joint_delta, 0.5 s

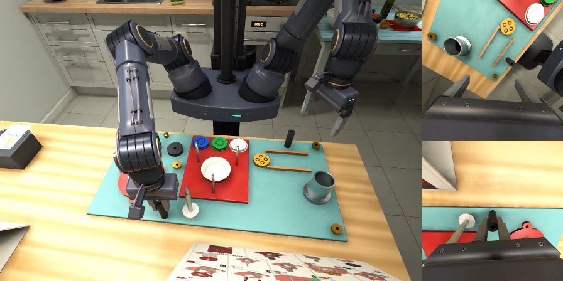R joints -7 61 8 49 -28 76 13, 640 -123 928, 0 0 -100, 11 -99 0, 20. L joints 13 6 10 106 -23 69 -54, 386 296 1043, 0 0 -100, -87 -50 0, 103. Torso joints 513. Base. Camera 912 59 1495, -67 -10 -73, -12 99 -3

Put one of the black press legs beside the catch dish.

R479472503464508564487480 B500500500
